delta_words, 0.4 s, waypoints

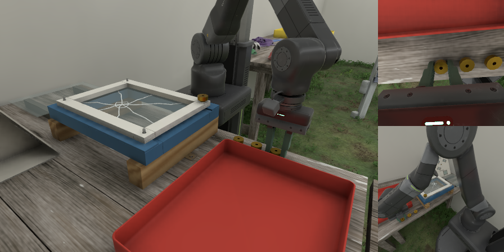R 215 322 489, 0 100 0, -81 0 59, 25. Base. Camera 336, 0 46 89, 100 -1 0

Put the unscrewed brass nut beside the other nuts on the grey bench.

R right 0 tipaway 0 open 15 B500500500
